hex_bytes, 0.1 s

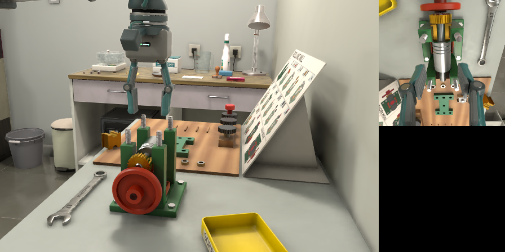R -68 146 622, 0 100 0, -99 0 14, 47. Base. Camera 336, 1 28 96, 100 -3 0

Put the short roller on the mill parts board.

7FF80B841800800800825800800800
